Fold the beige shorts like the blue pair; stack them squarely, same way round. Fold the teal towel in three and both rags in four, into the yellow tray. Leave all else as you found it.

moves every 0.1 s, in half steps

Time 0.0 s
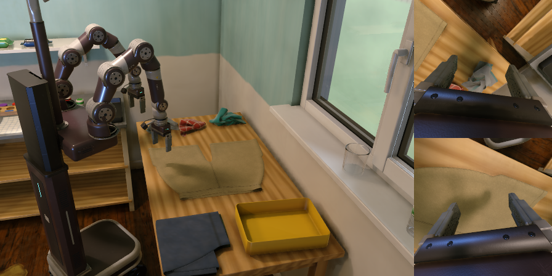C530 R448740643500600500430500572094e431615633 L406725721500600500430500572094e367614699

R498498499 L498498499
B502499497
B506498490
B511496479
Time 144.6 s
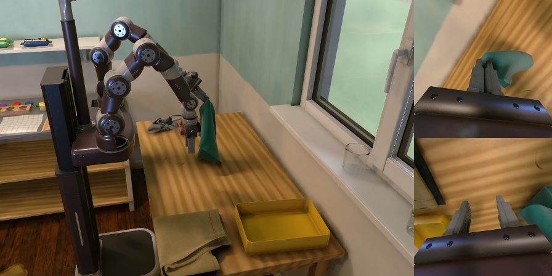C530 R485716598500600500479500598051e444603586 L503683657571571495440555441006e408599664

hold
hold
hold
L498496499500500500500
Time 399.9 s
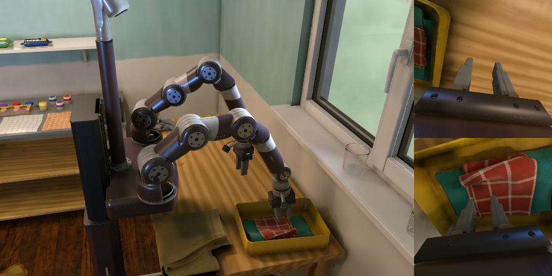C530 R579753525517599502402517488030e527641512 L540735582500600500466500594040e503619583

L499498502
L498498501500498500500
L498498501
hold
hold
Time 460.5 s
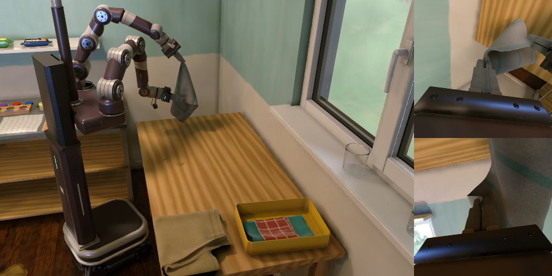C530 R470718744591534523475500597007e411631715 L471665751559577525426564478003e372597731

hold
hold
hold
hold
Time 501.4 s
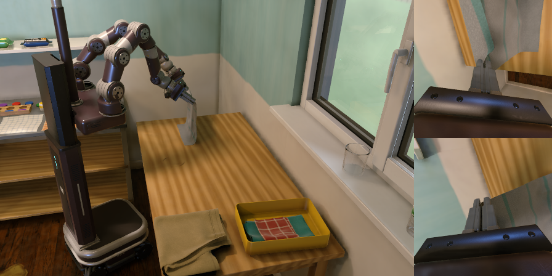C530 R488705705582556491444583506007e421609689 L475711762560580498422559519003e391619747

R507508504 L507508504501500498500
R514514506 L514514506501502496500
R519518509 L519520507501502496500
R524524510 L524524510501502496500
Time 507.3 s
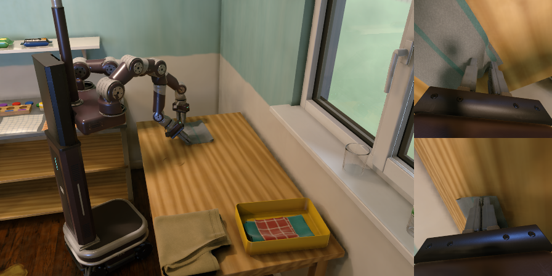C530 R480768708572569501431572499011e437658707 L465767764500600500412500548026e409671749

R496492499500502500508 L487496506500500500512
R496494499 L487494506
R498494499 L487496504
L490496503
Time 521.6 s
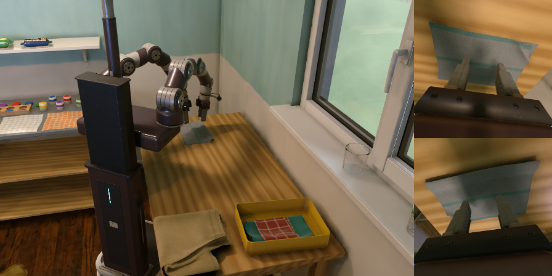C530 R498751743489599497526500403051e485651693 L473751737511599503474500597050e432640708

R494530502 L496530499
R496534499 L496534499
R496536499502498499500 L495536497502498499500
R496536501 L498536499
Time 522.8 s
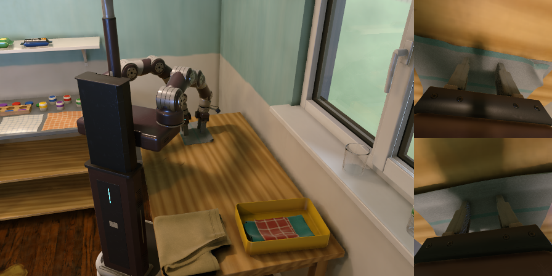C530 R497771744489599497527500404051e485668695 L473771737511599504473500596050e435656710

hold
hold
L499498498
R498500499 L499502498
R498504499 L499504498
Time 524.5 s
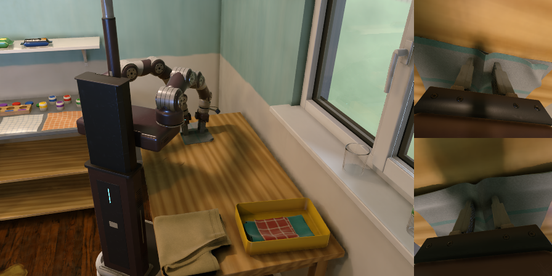C530 R497772744489599496527500404035e485670695 L473771737510599503472500596037e435657710

R497502497501500502503
R498502499500500500495 L498504499500500500492
R498504499500500500490
hold
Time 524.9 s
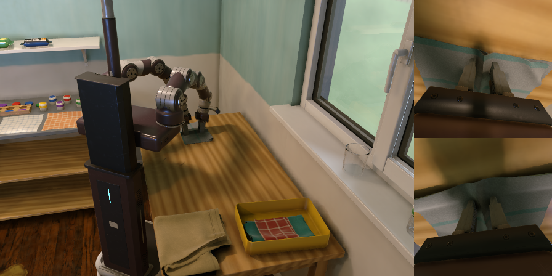C530 R497772744489599497527500404028e485670695 L473771737510599503472500596029e435657710

R499504498500500500503
R498504499500500500496 L498504499500500500494
hold
hold
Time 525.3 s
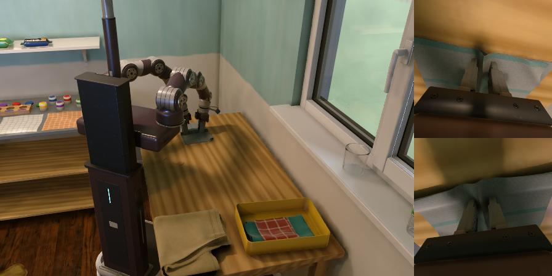C530 R497772744490599497527500404025e485670695 L473771737510599503472500596024e435657710

hold
R497502497501500502490 L498506501501500498492
R497504497501500502490
R499504498500500500504 L496504499500500500500
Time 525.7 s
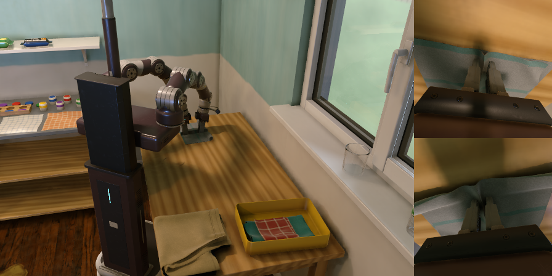C530 R497772744489599497527500404019e485670695 L473771737511599503472500596017e435657710

hold
R498504499500500500491 L498504499500500500494
R498504499500500500491 L498504499
hold
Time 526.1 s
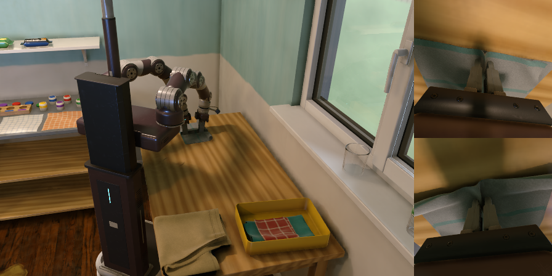C530 R497772744490599497527500404010e485670695 L473771737511599503472500596011e435657710

R499502496501500502503
R499504496501500502497 L498506499500500500496
L498504499
L498504499500500500503
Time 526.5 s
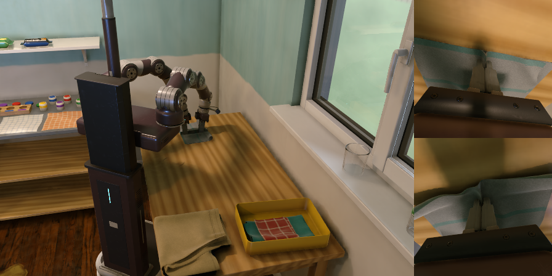C530 R497772744489599497528500404005e485670695 L473771737511599503472500596005e435657710

R499504496500500500503
R499504496500500500495 L498504499500502500495
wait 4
L498506499
hold
hold
R497500497 L498502499
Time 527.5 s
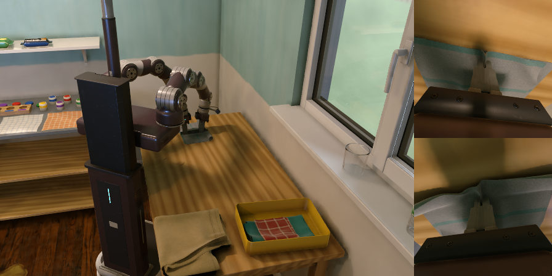C530 R497772744489599497528501404002e485669695 L473771737511599503473500596003e435657710

R497496497 L498498499
R499490496 L498490499
R499482496 L498484499
R498474499 L498478499
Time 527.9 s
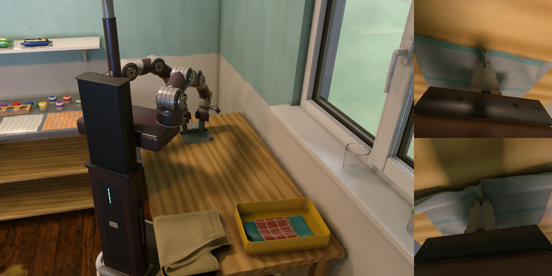C530 R497771744489599497528500404002e485667695 L473770737511599503473500596003e435655710

R498474499 L498474499
R498472499 L500474500
R499474496 L498474499
R499472498 L498474499
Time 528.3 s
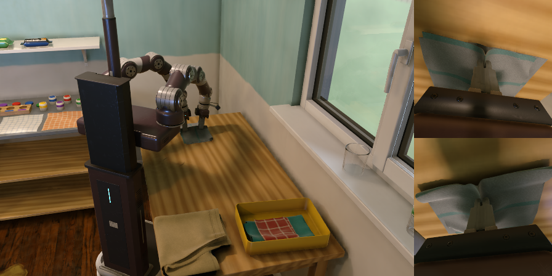C530 R497765744489599497528500404002e485662695 L473764737511599503473500596003e434651710

R498474499 L499476498
R498476499 L499478498
R498478501 L498480499
R498484499 L498484499
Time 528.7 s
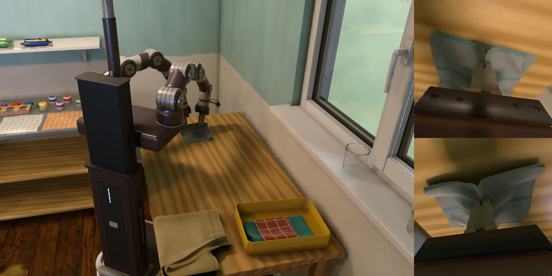C530 R497760744489599497527500404002e485658694 L473760737511599503473500596003e433647709

R498490499 L500488500
R499494498
hold
hold
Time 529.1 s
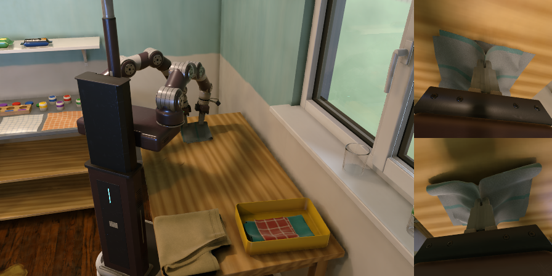C530 R497759744489599497528500404002e485657694 L473759737511599503473500596003e433646709

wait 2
R498502499 L498502499
R498506499 L498504499
R498510499 L498508499
R498512499 L498512499
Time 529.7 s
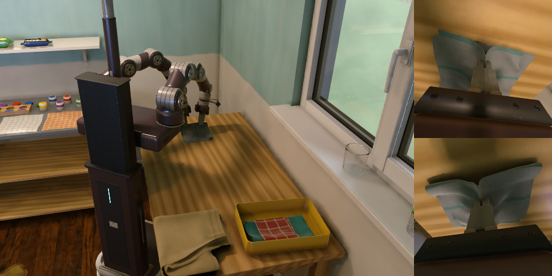C530 R497760744489599497528500404002e485658694 L473760737511599503473500596003e434647709

R499516498 L498516499
R499518498 L499518498
R500520500 L499520498
R498520499 L498518499
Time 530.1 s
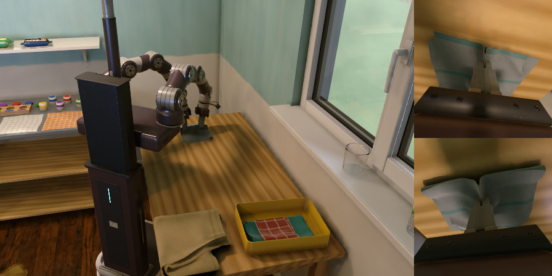C530 R497765744489599497528500404002e485662695 L473764737511599503473500596003e434650710

R498520499 L498520499
R498518499 L498520499
R500516500 L500516500
R499516498 L500514500
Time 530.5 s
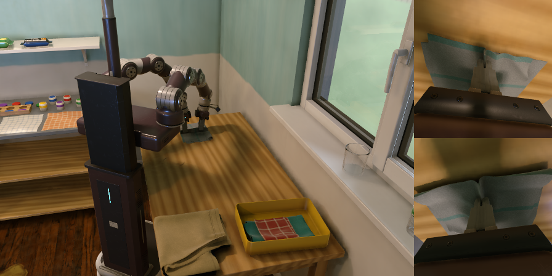C530 R497769744489599497528500404002e485666695 L473768737511599503473500596003e435654710

R499512498 L498512499
R497512497 L498510501
hold
hold
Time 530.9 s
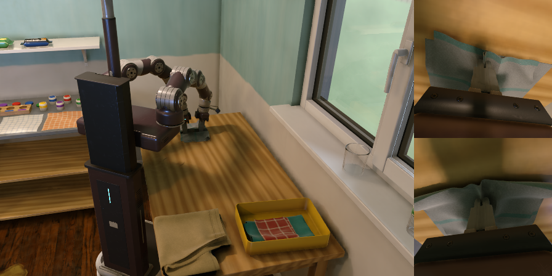C530 R497771744489599497528500404003e485668695 L473771737511599503473500596003e435656710

hold
hold
hold
hold
R499500498
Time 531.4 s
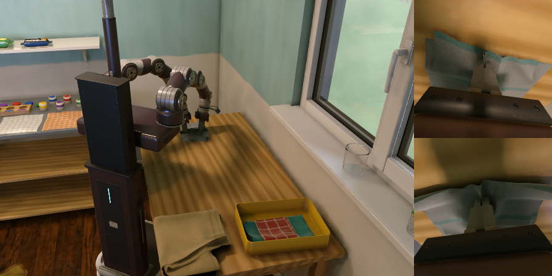C530 R497771744489599497528500404003e485668695 L473770737511599503473500596003e435656710

L498500499
R498500499 L498502499
R498500499
hold
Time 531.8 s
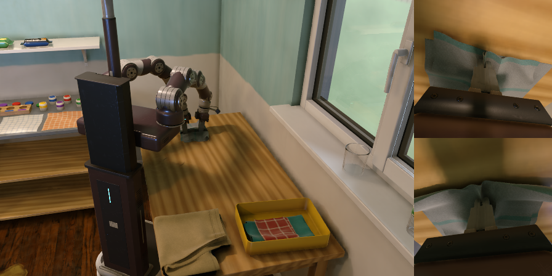C530 R497772744489599497528500404003e485668695 L473771737511599503473500596003e435656710

hold
R499500498500500500514 L499500498500498500515
R499500498500500500507 L499500498500498500506
hold
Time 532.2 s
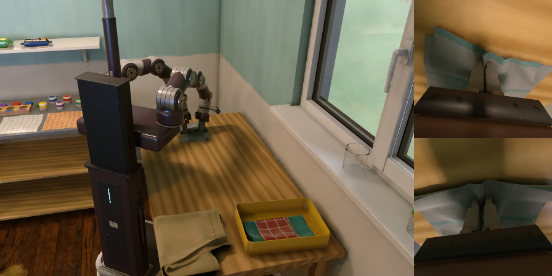C530 R497772744489599497528500404009e485669695 L473771737511599503472500596007e435657710

R498496501500500500496
L498498499
R498496499499500498503 L498496499
R498498499499500498510 L498498499500500500508
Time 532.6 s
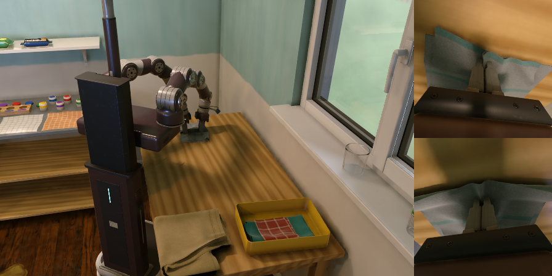C530 R497771744489599497527500404015e485669695 L473771737511599503472500596007e435656710

hold
R499500498 L500502500
R499502496
hold
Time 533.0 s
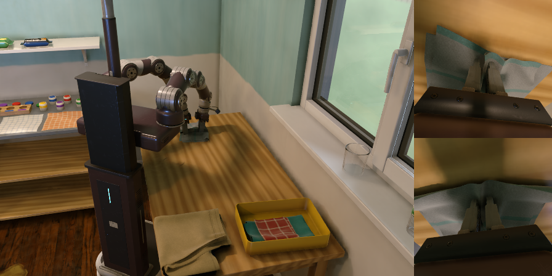C530 R497772744489599497528500404016e485669695 L473771737510599503472500596015e435657710

R498502499 L498502499
hold
R498500499500500500497
R498500499500500500492
hold
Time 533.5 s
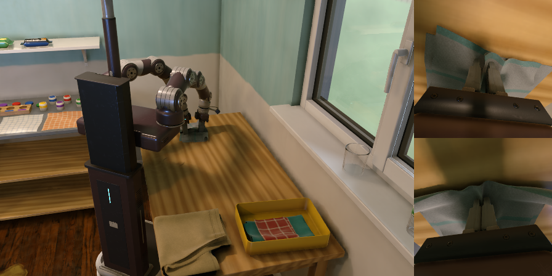C530 R497772744489599497528500404006e485669695 L473771737510599503472500596015e435657710

R499502498500500500517 L499500498500500500508
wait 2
R497500497
L498502501
hold
